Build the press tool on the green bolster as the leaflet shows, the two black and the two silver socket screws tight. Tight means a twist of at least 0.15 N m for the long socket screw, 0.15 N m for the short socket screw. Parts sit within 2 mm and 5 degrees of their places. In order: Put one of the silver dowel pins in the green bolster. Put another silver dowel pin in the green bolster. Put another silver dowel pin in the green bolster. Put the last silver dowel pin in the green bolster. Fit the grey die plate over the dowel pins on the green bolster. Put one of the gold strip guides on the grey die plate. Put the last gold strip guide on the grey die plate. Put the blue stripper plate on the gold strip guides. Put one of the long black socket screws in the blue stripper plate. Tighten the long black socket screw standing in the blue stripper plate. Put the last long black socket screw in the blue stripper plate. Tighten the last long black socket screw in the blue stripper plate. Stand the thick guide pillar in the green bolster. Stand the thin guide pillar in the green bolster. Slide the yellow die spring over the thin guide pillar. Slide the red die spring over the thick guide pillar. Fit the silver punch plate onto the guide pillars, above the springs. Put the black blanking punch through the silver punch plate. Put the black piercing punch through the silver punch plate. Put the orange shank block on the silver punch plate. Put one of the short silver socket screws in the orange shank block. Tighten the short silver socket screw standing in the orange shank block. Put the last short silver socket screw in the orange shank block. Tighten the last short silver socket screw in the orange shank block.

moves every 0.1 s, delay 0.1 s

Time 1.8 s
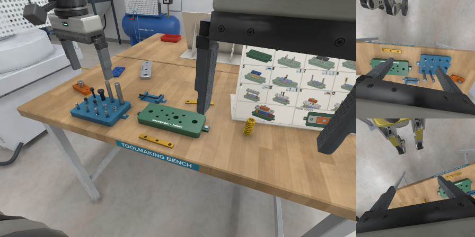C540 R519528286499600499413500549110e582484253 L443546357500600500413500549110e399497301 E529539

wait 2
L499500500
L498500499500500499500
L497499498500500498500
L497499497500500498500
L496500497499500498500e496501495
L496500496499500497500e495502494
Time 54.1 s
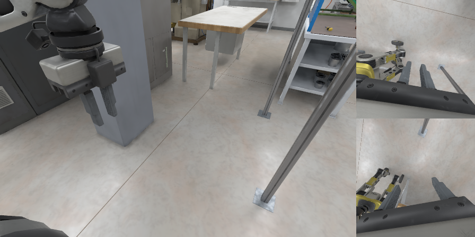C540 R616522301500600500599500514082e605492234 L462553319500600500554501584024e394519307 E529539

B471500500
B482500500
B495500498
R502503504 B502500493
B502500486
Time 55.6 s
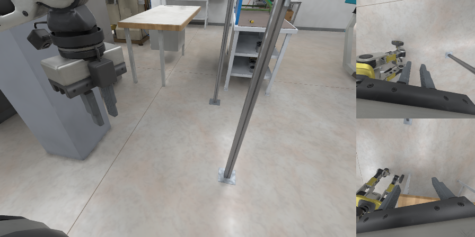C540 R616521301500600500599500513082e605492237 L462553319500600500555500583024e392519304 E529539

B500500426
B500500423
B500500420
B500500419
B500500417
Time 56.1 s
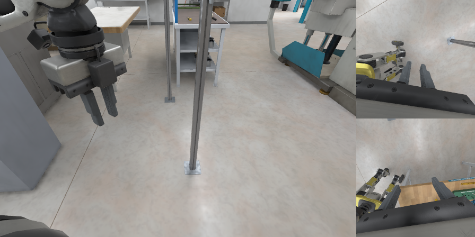C540 R616521301500600500599500513082e605492237 L462553319500600500555500583024e392519304 E529539

B500500416
B500500416
B500500417
L500500500 B500500418
B500500419
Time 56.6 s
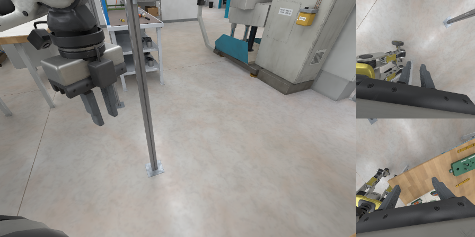C540 R616521301500600500599500513082e605492237 L462553319500600500555500583024e392519304 E529539

B500500420
B500500422
B500500426
R500500500 B500500430
B500500434
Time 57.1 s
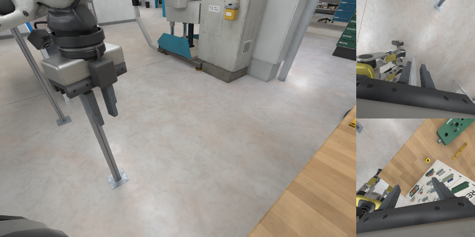C540 R616521301500600500599500513082e605492237 L462553319500600500555500583024e392519304 E529539

B500500438
B500500442
B500500447
B500500453
B500500459
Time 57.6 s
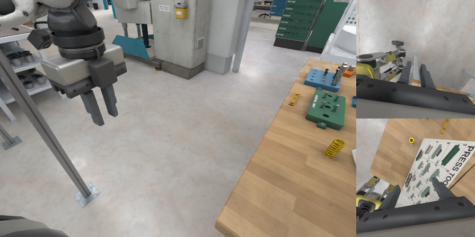C540 R617521301500600500599500513082e605492236 L462553319500600500555500583024e393519305 E529539

R499500501 L499500500 B500500466
B500500472
B500500478
B500500485
R499500501 L499500500 B500500492
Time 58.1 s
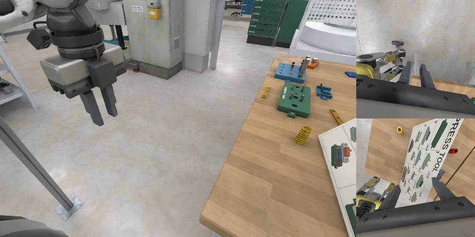C540 R616521301500600500599500513082e605492235 L462553319500600500555500583024e394519306 E529539

R499500501
hold
hold
hold
E495500
E476499
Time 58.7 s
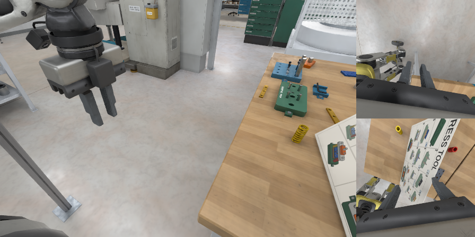C540 R616522301500600500599500513082e605492234 L462553319500600500555500584024e394520307 E529539

E448497
E415494
E386493
E363491
E349491
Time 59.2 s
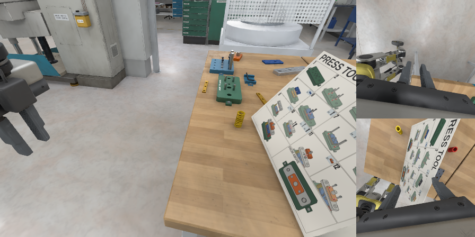C538 R572522346500600500583500556082e592492281 L426553293500600500512500599024e371520252 E502538

E346490
E353491
E371492
E397494
E430496
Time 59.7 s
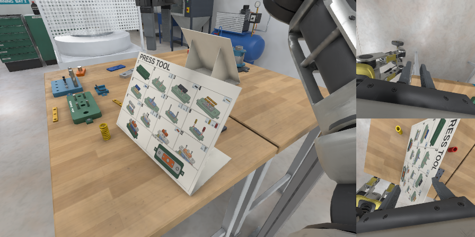C535 R479523366500600500526500596082e536493329 L402554230500600500445500583024e387521163 E462535

hold
hold
hold
hold
hold
hold
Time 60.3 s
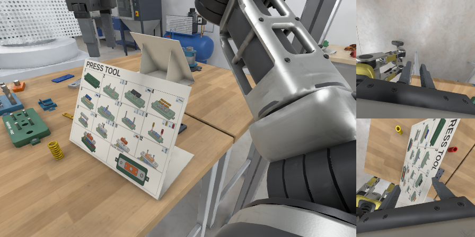C535 R454523360500600500508500600082e517493334 L403554213500600500430500572024e401521144 E451534

hold
R510502510500502500500
R521504521500504500500
R531506531500506500500
R536508537500507500500
R539509539500509500500
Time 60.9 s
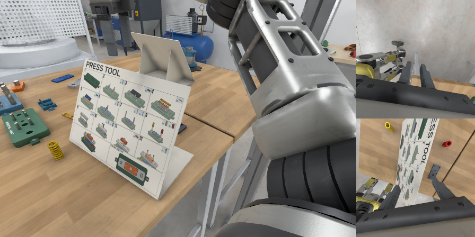C535 R464525370500600500515500599082e522495336 L403554213500600500430500572024e401521144 E451534

R540511540500510500500
R538517538500510500500
R535524536500510500500
R530534531500511500500
R523544524500511500500
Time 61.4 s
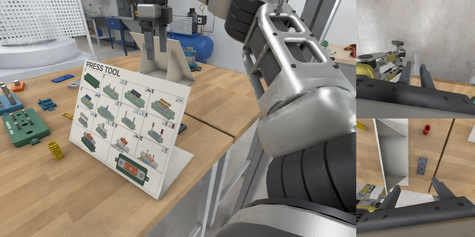C535 R484535390499600500533500594082e532502341 L403554213500600500430500572024e401521144 E451534

R515551515500511500500e517519507
R508555508501511500500e516517506
R503556503501510500500
R500557501500510500500
R499557500500510500500
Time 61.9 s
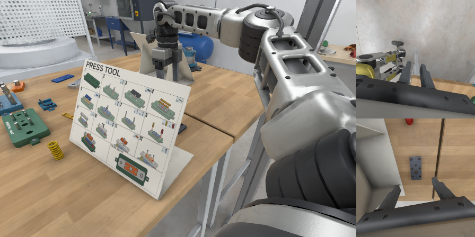C535 R490564396500600500552500586082e540512344 L403554213500600500430500572024e401521144 E451534

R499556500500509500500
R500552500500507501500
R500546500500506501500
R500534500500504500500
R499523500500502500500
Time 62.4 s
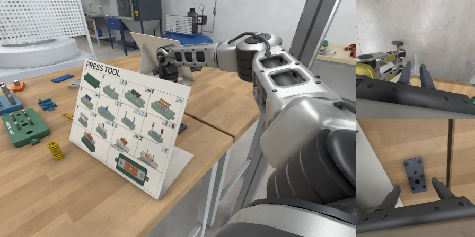C535 R491592396500600500564500577082e541523346 L403554213500600500430500572024e401521144 E451534

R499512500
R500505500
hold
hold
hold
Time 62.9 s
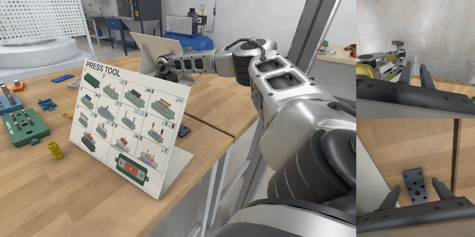C535 R490597396500600500565500576082e540526346 L403554213500600500430500572024e401521144 E451534

hold
R509503490
R516507481
R515511484
R508514491
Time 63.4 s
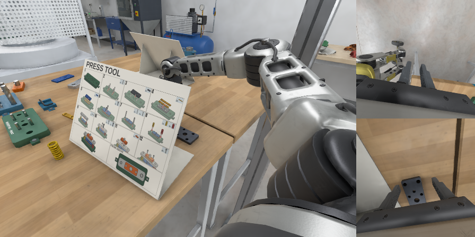C535 R495599391500600500565500576082e546526345 L403554213500600500430500572024e401521144 E451534

R503515496500500500500
R501513498
R501508500
R500504500
hold
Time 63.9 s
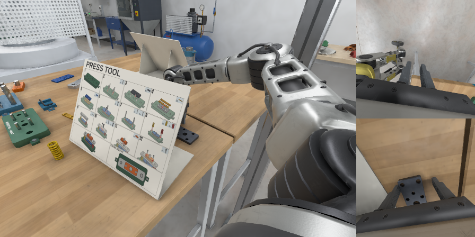C535 R496605390500600500565500576082e549528345 L403554213500600500430500572024e401521144 E451534

hold
hold
R503499493e506494498
R507498486500499500500e515496496
R509499485e516499496
R510501488
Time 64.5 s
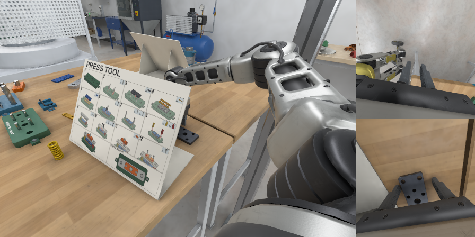C535 R498605386500600500564500577082e554527344 L403555213500600500430500572024e401521144 E451534

R508501490
R507501492
R505501494
R503501497
hold
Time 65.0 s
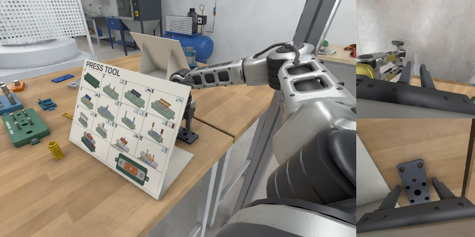C535 R502605381500600500564500577082e558527342 L403554213500600500430500572024e401521144 E451534

hold
hold
R501500500500499500460
R501499500500499499460
R501499500500499499460
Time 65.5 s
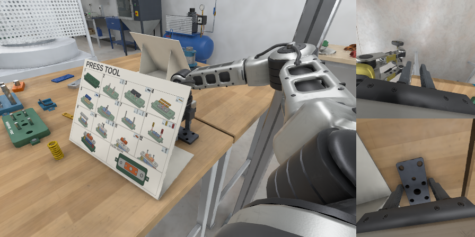C535 R502605381500600500563500577057e559527342 L403554213500600500430500572024e401521144 E451534

R500499500500500500490
R500499500500500500490
R500499500500500500490
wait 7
R500498500
hold
hold
R500486500
R500473500
R499459500
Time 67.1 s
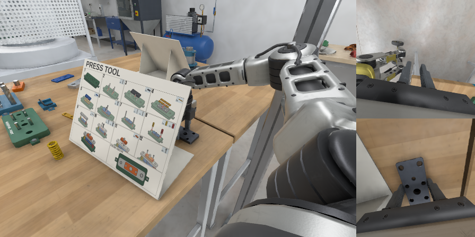C535 R503604381501600500563500578058e559527342 L403554213500600500430500572024e401521144 E451534

R500449500
R500443500
R500442499
R499443499e499485498
R499445500e494483500
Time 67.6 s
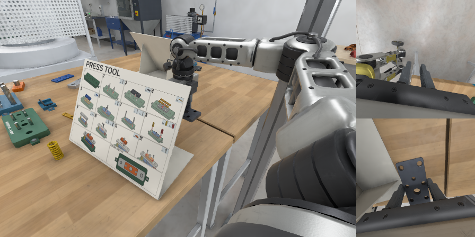C535 R503577381500600500563500578058e562522340 L403554213500600500430500572024e401521144 E451534

R500456500e494485500
R500469499
R500483499
hold
hold
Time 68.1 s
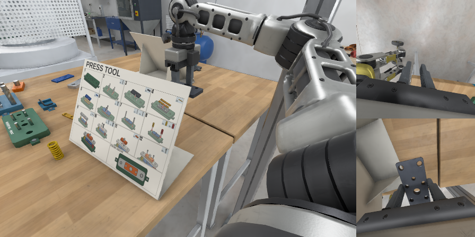C535 R502558381500600500563500578058e560516340 L403554213500600500430500572024e401521144 E451534

hold
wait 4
B500500499
B500500494
B500500487
B500500479
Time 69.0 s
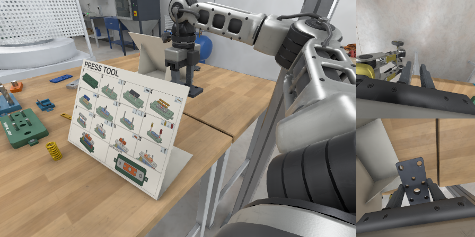C535 R502558381500600500563500578058e560516340 L403554213500600500430500572024e401521143 E451534

B500500473
L500500500 B500500467
R501498500 B500500460
B500500454
B500500448
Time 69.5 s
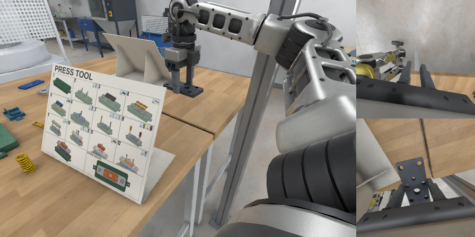C535 R503558381500600500563500578058e558516341 L403554213500600500430500572024e402521142 E451534

L500500500 B500500443
B500500438
B500500434
R501498499 B500500430
B500500426
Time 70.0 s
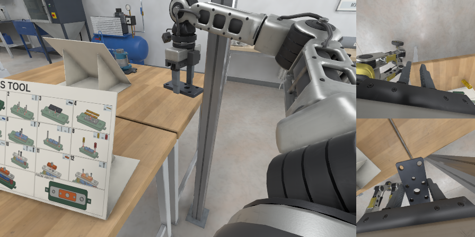C535 R503558381500600500563500578058e557516341 L403554213500600500430500572024e403521141 E451534

B500500423
L500500500 B500500421
B500500419
B500500417
R501499501500501500500 B500500416
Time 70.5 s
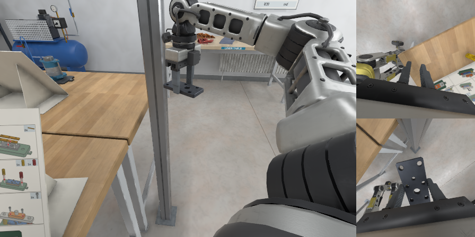C535 R503558381500600500563500578058e557517342 L403555213500600500430500572024e403521141 E451534

R501498500 B500500416
B500500416
B500500417
B500500419
B500500421
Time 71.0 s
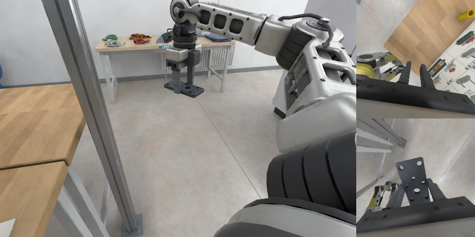C535 R503558381500600500563500577058e557517341 L403555213500600500430500572024e403521141 E451534

R499498499 B500500424
B500500427
B500500430
B500500434
B500500439
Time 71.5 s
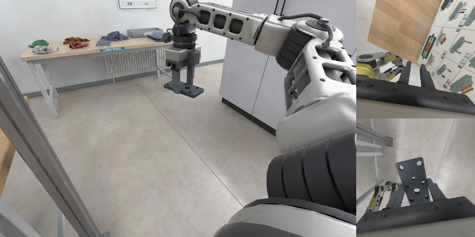C535 R503558381500600500563500577058e561517340 L403554213500600500430500572024e401521144 E451534

B500500445
L500500499 B500500450
R499498500 B500500456
B500500461
R499498499 L500500499 B500500468
